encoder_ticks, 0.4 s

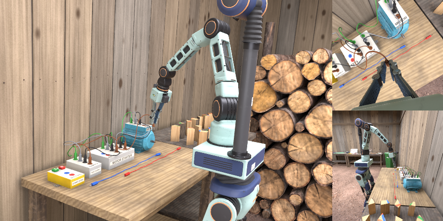R joints 45 21 27 115 -17 30 10, 503 -184 244, 28 -9 -96, -31 -95 0, 13. Torso joints 426. Base. Camera -438 1335 646, 49 -85 -19, -86 -51 6
2562,2288,2357,3354,1857,2392,2166,13,426,0,0,2048

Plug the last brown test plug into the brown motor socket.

2662,2349,2370,3307,1857,2231,2048,7,426,0,0,2048
